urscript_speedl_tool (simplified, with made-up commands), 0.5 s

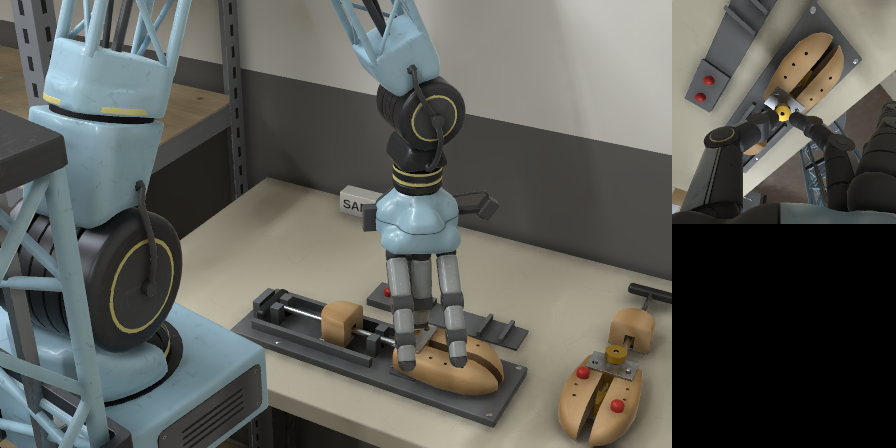R 92 700 1011, 0 100 -1, 12 -1 -99, 13, tips 0 -19 176, 30 124 158, 0 17 178, -30 124 157. Camera 795, 0 49 87, 100 1 0

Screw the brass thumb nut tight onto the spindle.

speedl(in_tool([0.005, -0.002, 0.001, 0.01, 0.00, -1.85]), a=5)
rq_move(234)
set_thumb([0.000, 0.000, 0.000])
set_index([0.000, 0.000, 0.000])
set_middle([0.000, 0.000, 0.000])
set_ring([0.000, 0.000, 0.000])
